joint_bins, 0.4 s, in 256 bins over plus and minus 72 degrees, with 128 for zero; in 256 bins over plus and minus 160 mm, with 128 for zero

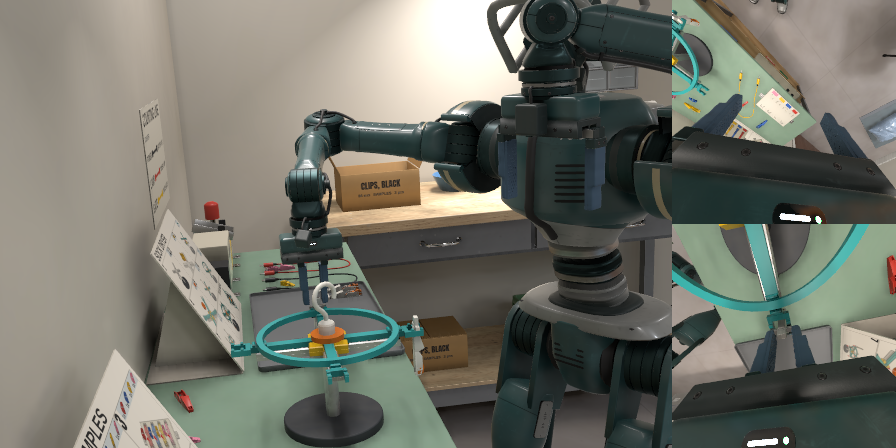R joints 105 64 -112 114 -87 79 -11, 409 -295 1016, 0 0 -100, 86 -52 0, 23. L joints 131 46 -104 93 -61 105 -132, 433 238 1272, 0 0 -100, 0 100 0, 110. Torso joints 473. Base. Camera 1218 805 1476, -60 -76 -23, -77 63 -7

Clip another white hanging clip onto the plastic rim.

128 127 128 128 128 128 129 53 128 128 128 128 128 128 128 255 128 128 128 128
